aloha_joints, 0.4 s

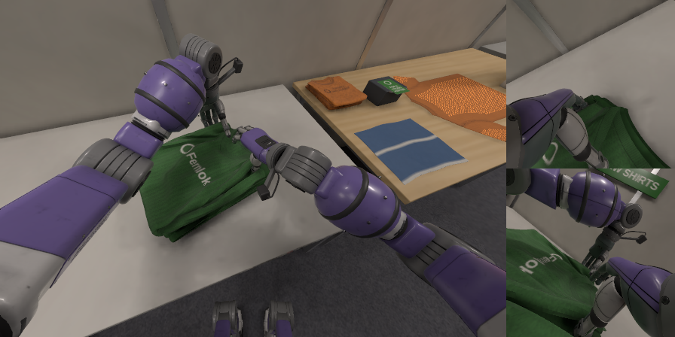R joints 57 32 -51 126 11 -56 35, 490 23 900, 39 27 -88, 72 51 48, 85, tips 15 -3 125, 21 97 125, 4 97 125, -12 97 121. L joints 87 14 -39 73 33 -110 65, 595 104 898, -36 -26 -90, -74 -51 44, 86, tips 15 3 124, 21 -98 125, 4 -97 126, -12 -98 122. Torso joints 402. Base. Head 0 54. Camera 168 0 1273, 59 0 -81, 0 -100 0
[1.511, 0.239, -0.680, 1.274, 0.576, -1.912, 1.142, 0.89, 0.015, 0.003, 0.124, 0.021, -0.098, 0.125, 0.004, -0.097, 0.126, -0.012, -0.098, 0.122, 0.991, 0.555, -0.890, 2.193, 0.199, -0.977, 0.608, 0.88, 0.015, -0.003, 0.125, 0.021, 0.097, 0.125, 0.004, 0.097, 0.125, -0.012, 0.097, 0.121, 0.402, 0.000, 0.000, 0.000, 0.001, 0.943]

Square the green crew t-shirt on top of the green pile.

[1.499, 0.236, -0.678, 1.290, 0.581, -1.926, 1.153, 0.88, 0.015, 0.003, 0.124, 0.022, -0.096, 0.126, 0.004, -0.096, 0.126, -0.012, -0.097, 0.122, 0.982, 0.554, -0.891, 2.183, 0.186, -0.957, 0.608, 0.86, 0.015, -0.001, 0.125, 0.021, 0.096, 0.125, 0.004, 0.097, 0.125, -0.012, 0.097, 0.121, 0.402, 0.000, 0.000, 0.000, 0.001, 0.942]
